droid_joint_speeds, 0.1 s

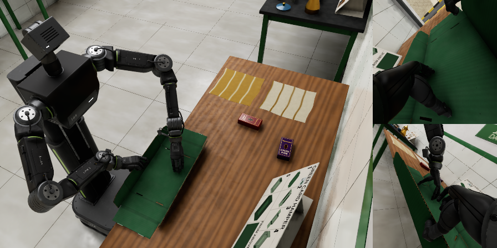R joints 66 44 -118 125 -19 -49 94, 395 -34 871, 27 23 -93, 72 60 36, 34, tips 15 7 92, 13 72 94, 6 36 62, -8 34 56, -18 33 51. L joints 72 37 -111 88 80 -22 -8, 508 89 815, 0 0 -100, -48 88 0, 81, tips 13 10 103, 18 -89 104, 2 -93 105, -11 -90 102, -24 -88 86. Torso joints 780. Base. Camera 1017 -613 2075, -34 56 -75, 89 45 -7

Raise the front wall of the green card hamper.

[0.09, -0.06, -0.03, -0.17, 0.03, 0.14, 0.09, 0.61, 0.000, 0.000, 0.000, 0.000, 0.000, 0.000, 0.000, 0.000, 0.000, 0.000, 0.000, 0.000, 0.000, 0.000, 0.000, 0.00, 0.00, 0.00, 0.01, -0.01, 0.00, 0.01, 0.08, 0.000, 0.000, 0.000, 0.000, 0.000, 0.000, 0.000, 0.000, 0.000, 0.000, 0.000, 0.000, 0.000, 0.000, 0.000, -0.001, 0.000, 0.000, 0.00]
